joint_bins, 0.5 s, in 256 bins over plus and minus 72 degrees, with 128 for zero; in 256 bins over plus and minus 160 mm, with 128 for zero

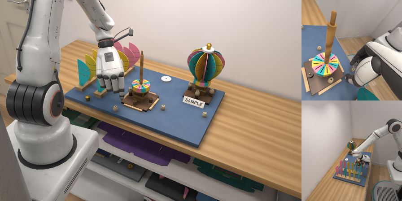R joints -6 27 109 -47 91 144, 484 -61 952, 10 -13 -99, -88 -48 -3, 22, tips 21 36 176, 22 97 178, 9 61 104, -14 57 94, -31 56 84. Torso joints 589. Base. Camera -405 -441 1613, 78 21 -59, 30 -95 5

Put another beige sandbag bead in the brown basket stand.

113 118 158 114 99 145 40 128 128 128 128 128 128 128 128 128 128 128 128 128 128 128 128 128 128 128
